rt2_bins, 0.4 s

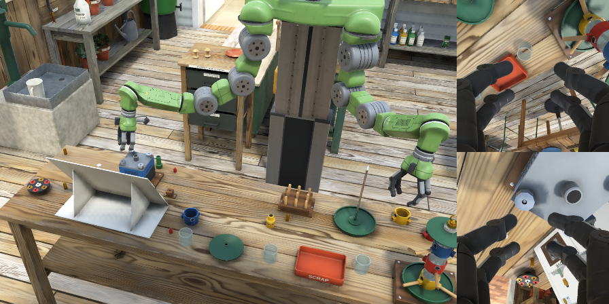R 316 -693 174, 12 -16 -98, 80 60 0, 33, tips 18 -24 147, 18 24 147, -18 24 146, -18 -24 146. L 488 420 311, 17 -12 -98, 58 81 0, 44, tips 18 30 146, 18 -30 147, -18 -29 146, -18 30 147. Base. Camera 1712 160 1270, -78 -22 -58, -28 96 1

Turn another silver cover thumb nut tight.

0 121 129 108 128 128 154 189 128 128 128 128 128 128 128 128 128 128 128 128 128 128 128 128 128 128 166 128 128 128 128 128 128 128 128 128 128 128 128 128 128 128
